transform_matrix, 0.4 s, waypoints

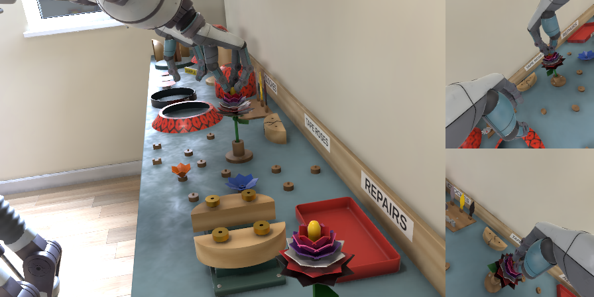R 719 26 209, 6 1 -100, 97 24 6, 0, tips 22 47 153, 33 63 154, 9 72 155. L 598 237 195, 0 0 -100, -99 14 0, 47, tips 21 -24 153, 34 -92 155, 9 -92 155. Base. Camera 692 -1054 503, -1 92 -40, 99 -3 -10
right matrix: -0.243 0.968 0.063 0.719 0.970 0.243 0.010 0.026 -0.005 0.063 -0.998 0.209; gripper: 0.000; thumb: 0.022 0.047 0.153; index: 0.033 0.063 0.154; middle: 0.009 0.072 0.155
left matrix: -0.138 -0.990 0.000 0.598 -0.990 0.138 0.005 0.237 -0.004 0.001 -1.000 0.195; gripper: 0.047; thumb: 0.021 -0.024 0.153; index: 0.034 -0.092 0.155; middle: 0.009 -0.092 0.155
base: 0.000 0.000 0.000

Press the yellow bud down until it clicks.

right matrix: -0.085 0.994 0.069 0.719 0.996 0.086 -0.006 0.026 -0.012 0.068 -0.998 0.206; thumb: 0.022 0.049 0.152; middle: 0.009 0.070 0.154
left matrix: -0.138 -0.990 -0.001 0.599 -0.990 0.138 0.005 0.237 -0.004 0.001 -1.000 0.195
